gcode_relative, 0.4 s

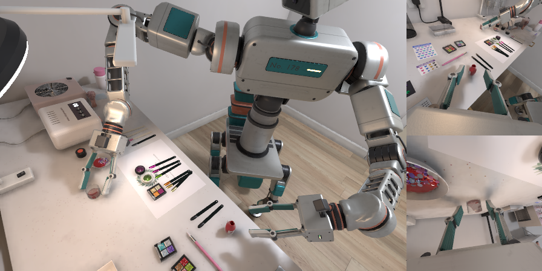R 554 -636 27, 78 -11 -62, 14 99 0, 66. L 638 -133 87, -8 -86 -50, -100 9 0, 56. Camera 923 -325 633, -75 3 -66, -7 99 11

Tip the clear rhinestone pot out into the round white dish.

T1 G91 G1 X-14.8 Y2.2 Z21.9
